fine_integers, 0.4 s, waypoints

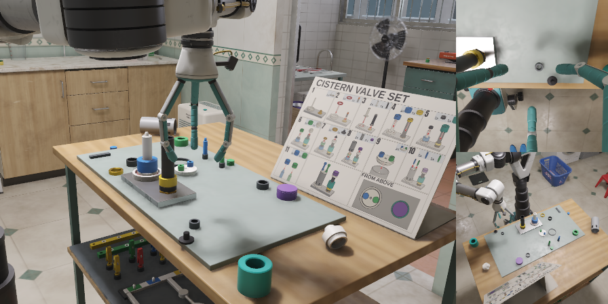R 334 -382 965, 0 1 -100, -60 -80 0, 82, tips 0 -47 200, 41 24 199, -41 24 199. Base. Camera -204 -1025 1240, 66 68 -31, 72 -69 3
33393,-38190,96518,-29724,10005,62,8221,0,-4750,19962,4109,2365,19950,-4126,2375,19934,0,0,0

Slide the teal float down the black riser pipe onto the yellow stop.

28821,-55636,92255,-29772,10025,12,8245,0,-4770,19963,4098,2385,19952,-4123,2361,19933,-14,25,-2
